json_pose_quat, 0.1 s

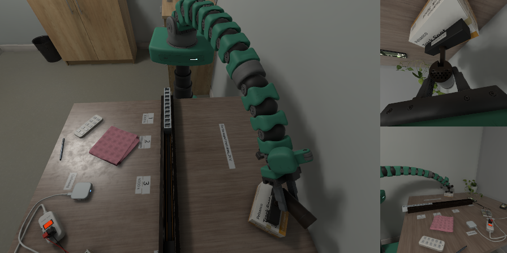R 916 354 887, 75 27 -60, -47 87 -19, 43. Camera 1055 55 1417, -61 1 -79, -2 100 3
{"arm": {"position": [0.916, 0.354, 0.887], "rotation": [0.446, -0.258, 0.856, 0.026], "gripper": 0.043}}

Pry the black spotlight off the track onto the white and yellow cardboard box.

{"arm": {"position": [0.917, 0.353, 0.888], "rotation": [0.446, -0.258, 0.856, 0.027], "gripper": 0.066}}
